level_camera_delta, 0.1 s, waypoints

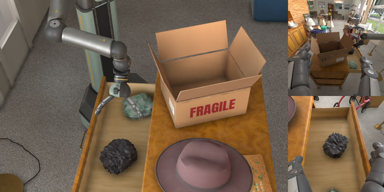R -182 1285 1152, -12 76 -64, -99 -6 11, 126, tips 0 -94 132, 23 94 134, 0 94 134, -23 94 134. L 202 909 1692, -11 29 -95, -99 2 12, 126, tips 0 76 145, 23 -74 147, 0 -74 147, -23 -74 147. Camera 2174, -4 71 70, 100 6 0

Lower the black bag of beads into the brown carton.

R503535485505509500500t500500500i500500500m500500500r500500500 L499500500500500500500
